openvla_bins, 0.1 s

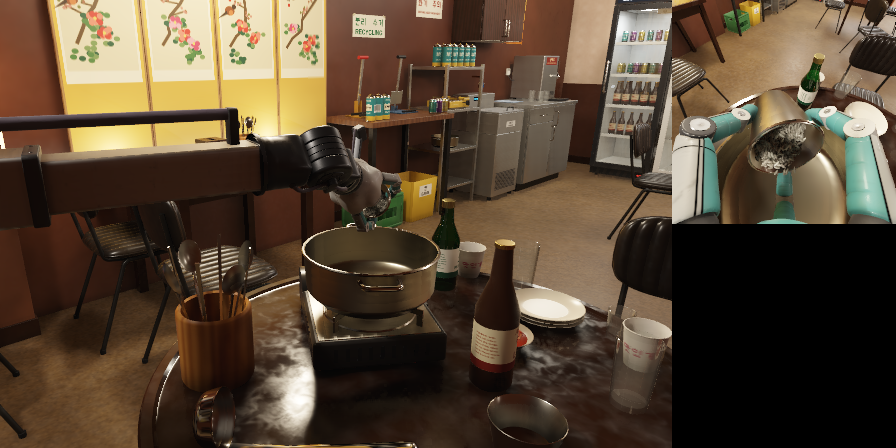R 70 -43 949, 36 21 91, 74 53 -41, 54, tips 0 -40 146, 27 18 145, -28 17 145. Camera 513, 0 -95 -31

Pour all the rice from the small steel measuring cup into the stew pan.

128 128 128 133 124 143 71 128 128 128 128 128 128 128 128 128
